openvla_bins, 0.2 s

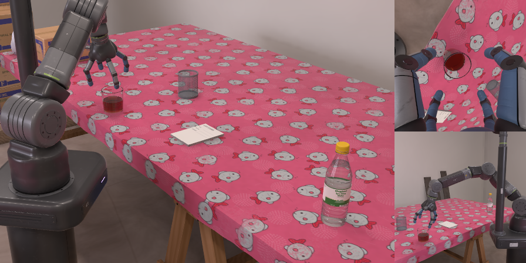R -319 -200 1938, 7 74 67, 86 -39 33, 121, tips 0 -68 147, 69 0 147, 0 68 146, -69 0 147. Camera 770, 1 -91 -41

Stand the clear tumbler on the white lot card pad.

130 135 134 128 128 128 198 128 132 128 126 128 128 128 125 128 130 128 128
